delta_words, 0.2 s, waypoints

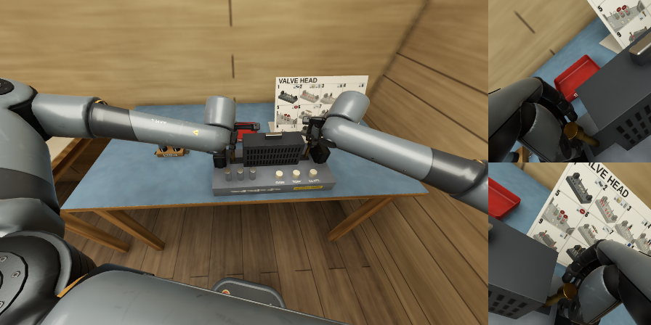R 253 410 464, 0 100 -1, 15 1 99, 22, tips 16 30 122, 25 68 124, 6 68 124, -13 41 60. L -44 411 450, -1 100 0, 2 0 -100, 25, tips 15 -25 123, 25 -66 124, 6 -66 123, -13 -40 60. Camera 1358, 0 75 66, 100 0 0

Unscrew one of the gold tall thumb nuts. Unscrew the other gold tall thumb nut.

R left 1 up 1 cw 28 tipright 1 close 1t500500500i500500500m500500500r500500500 L left 1 up 1 cw 28 tipright 1 open 1t501501500i500499500m500498501r500500504
